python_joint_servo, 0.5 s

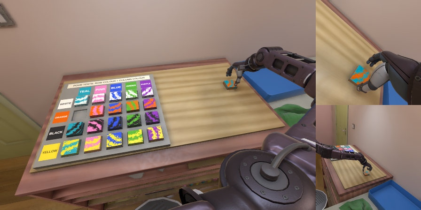R joints 68 94 -82 69 97 -41 -1, 390 -638 938, 0 0 -100, 91 -42 0, 61, tips 13 2 105, 20 76 105, 5 76 105, -8 34 55, -18 33 50. Torso joints 659. Base. Head -31 50. Camera 116 -44 1377, 56 -33 -76, -52 -86 0
arm.servo_j([1.192, 1.640, -1.435, 1.209, 1.690, -0.710, -0.014])
arm.gripper.move(0.061)
arm.move_thumb(0.013, 0.002, 0.105)
arm.move_index(0.020, 0.076, 0.105)
arm.move_middle(0.005, 0.076, 0.105)
arm.move_ring(-0.008, 0.034, 0.055)
arm.move_little(-0.018, 0.033, 0.050)
torso.move(0.659)
base.move(0.000, 0.000, 0.000)
head.move(-0.545, 0.864)

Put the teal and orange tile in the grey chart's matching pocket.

arm.servo_j([1.186, 1.635, -1.439, 1.201, 1.687, -0.701, -0.004])
arm.move_thumb(0.012, 0.002, 0.105)
arm.move_little(-0.018, 0.033, 0.049)
